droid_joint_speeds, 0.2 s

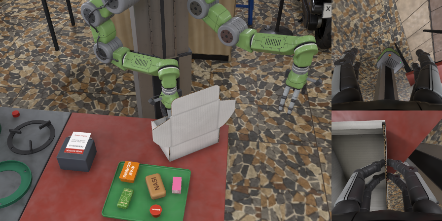R joints -35 -53 48 104 43 -123 -109, 240 -85 66, 0 0 -100, -99 -11 0, 0, tips 18 -8 146, 18 5 146, -18 5 146, -18 -8 147. L joints 30 -30 81 54 132 132 -134, 405 386 146, 1 0 -100, 57 -82 0, 126, tips 18 74 147, 18 -74 147, -18 -74 147, -18 74 147. Torso joints 842. Base. Camera 1348 -449 1179, -70 22 -68, 33 94 -4

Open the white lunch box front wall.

[0.26, 0.12, -0.10, 0.02, 0.05, -0.07, -0.92, 1.00, 0.000, 0.000, 0.000, 0.000, 0.000, 0.000, 0.000, 0.000, 0.000, 0.000, 0.000, 0.000, 0.00, 0.00, 0.00, 0.00, 0.00, 0.00, 0.00, 0.00, 0.000, 0.000, 0.000, 0.000, 0.000, 0.000, 0.000, 0.000, 0.000, 0.000, 0.000, 0.000, 0.000, 0.000, 0.000, 0.00]
